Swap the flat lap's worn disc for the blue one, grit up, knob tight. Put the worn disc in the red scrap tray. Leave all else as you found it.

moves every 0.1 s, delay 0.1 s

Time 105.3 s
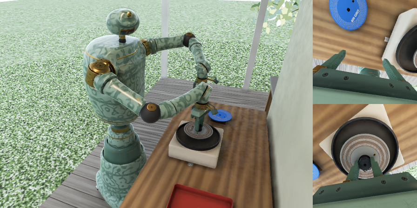C530 R556674488500600499450499413032e493629455 L568669554500600501463501407110e554591620

R498499501501445499500
R498499501501445499500
R498499500501445499500
R498499500501445499500e497510504
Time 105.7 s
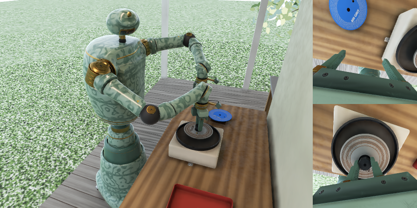C530 R556674488500600499530499405032e493632457 L568669554500600501463501407110e554591620

R498499499501445499500
R498499499501449499500
R498499499501468500500
hold
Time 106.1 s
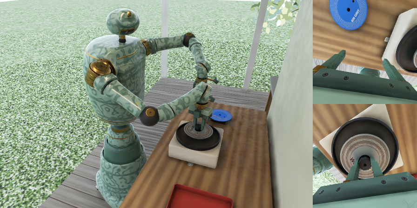C530 R556674489500600500583500445032e492635459 L568669554500600501463501407110e554591620

hold
hold
R499499498500500500516
hold
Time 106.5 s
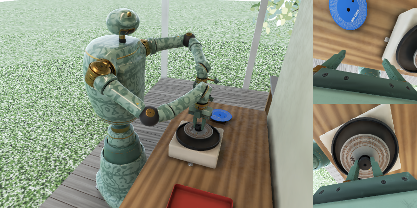C530 R556674488500600499584500446047e492635459 L568669553500600501463501407110e554591620

R498500499501501500500
hold
R499501501500512500500
R500501501500532500500
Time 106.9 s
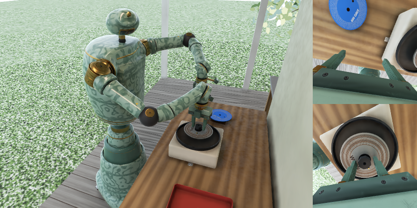C530 R556674488500600500580500440048e492635458 L568669553500600501463501407110e554591620

R500500500500547500500
R500501500501552501500e501494496
R499501500501553501500
R499501500500552501500
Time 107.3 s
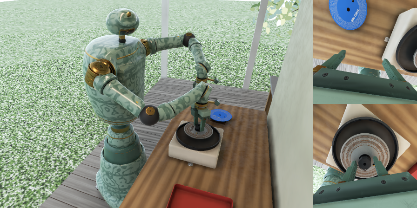C530 R556674488500600500519500402048e492632456 L568669553500600501463501407110e554591620

R500500501500552500500
R499500501500552500500
R499500500500553500500
R500501500500552501500
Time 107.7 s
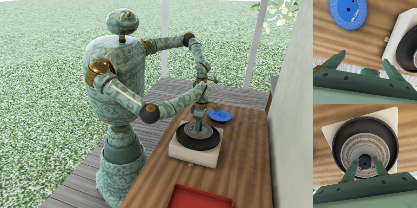C530 R556674488500600500444500417048e493628454 L568669553500600501463501407110e554591620

R500501500501552501500e501494498
R499501501501552500500
R499501501500552500500
R500500500500552501500
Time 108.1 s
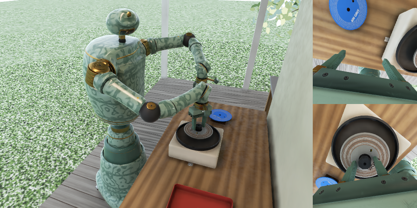C530 R556674488501600500402500481048e493625453 L567669553500600501463501407110e554591620

R500501500500552501500
R499501500500552501500
R499500500500552500500
R499500500500552500500
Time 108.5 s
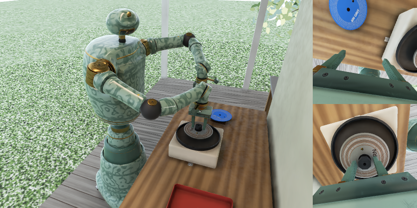C530 R556674488500600499417500556048e494621452 L567669553500600501463501407110e554591620

R499501501501552501500
R500501501501552501500
R500501500500552500500
R499500500500552500500
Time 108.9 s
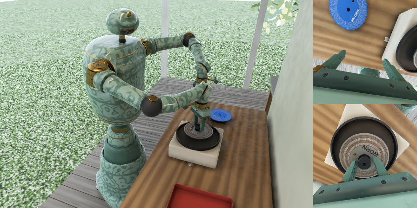C530 R556674488500600500481500598048e495617451 L568669553500600501463501407110e554591620

R499500500500552500500
R500501500500552501500
R500501501501553501500e501494500
R499501501501552500500
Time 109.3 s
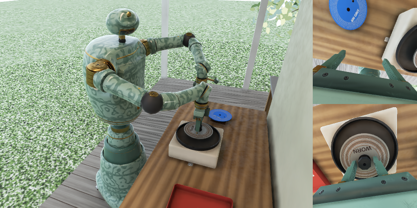C530 R556674489500600500556500583048e495613451 L568669553500600501463501407110e554590620

R499501500500552500500
R499500500500552501500
R500500501500540501500
R500500500500519500500
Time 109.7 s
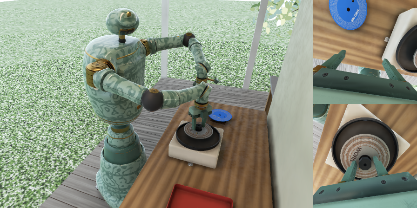C530 R556674489500600500597500526048e496609451 L568669553500600501463501407110e554590620

R499501500
hold
R499501500500500500460
R500501500500500500460
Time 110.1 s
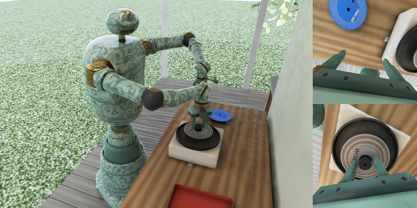C530 R556674489500600500598500521037e496609451 L567669553500600501463501407110e554590620

R500501500500500500463
hold
R499501500500488500500
R499501500500467500500
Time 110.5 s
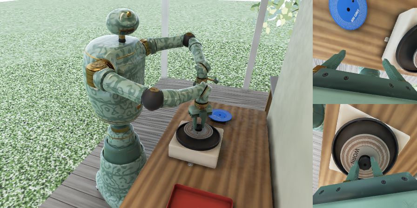C530 R556674489500600500596500528032e496609451 L567669553500600501463501407110e554590620

R500500500500453499500
R500500500500449499500
R500500500500448499500
R501500501500447499500
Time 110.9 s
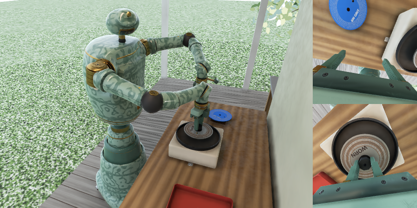C530 R556674488499600500552501585032e495613451 L567669553500600501463501407110e554590620

R501500501500448499500
R501500501501448498500
R501500501501447498500
R501500502501448499500
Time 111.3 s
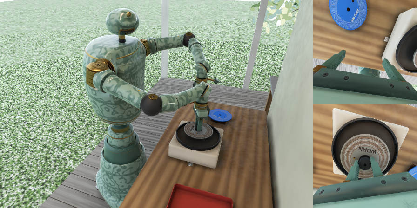C530 R556674488499600499476500597032e495617451 L567669553500600501463501407110e554590620

R502500502501448499500
R501500503501448498500
R501500503501447499500
R501500503501448499500
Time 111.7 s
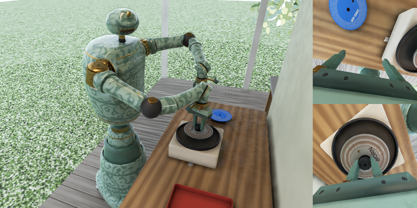C530 R556674488499600499415500553032e494621452 L568669553500600501463501407110e554590620

R501499503501447499500
R501499503502447499500e498512503
R500499504502448499500
R500499504502447499500
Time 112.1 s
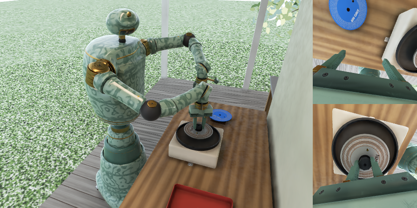C530 R556674488499600499403499477032e494625454 L568669553500600501463501407110e554591620

R500499504501447499500
R499499503501448499500
R499499503501447499500
R499499503501447499500
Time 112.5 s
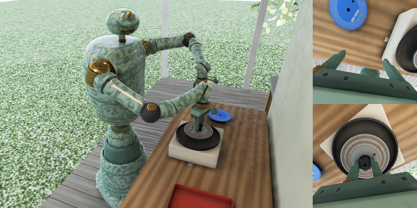C530 R556674488500600499448499415032e493628455 L568669553500600501463501407110e554591620

R499499503501448499500
R499499502501448500500e498510505
R498499502501447500500
R498499501501447500500
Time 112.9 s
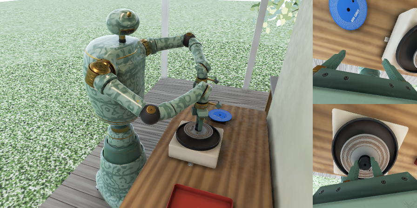C530 R556674488500600499523499403032e493632457 L568669554500600501463501407110e554591620

R499499501501448500500
R499499500501448500500
R499499500501459500500
R499499499501480500500
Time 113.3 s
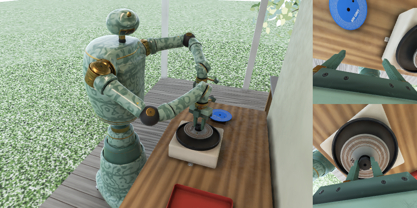C530 R556674489500600499581500442032e492635459 L568669554500600501463501407110e554591620

hold
hold
R499499499501501500516
hold
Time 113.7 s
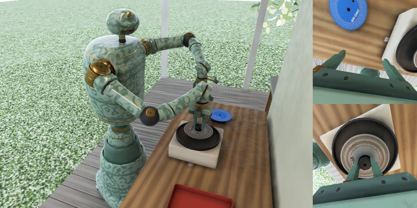C530 R556674489500600499584500446047e492635459 L568669554500600501463501407110e554591620

hold
R500501501500500500500
R500501501500503500500
R500501500500522500500
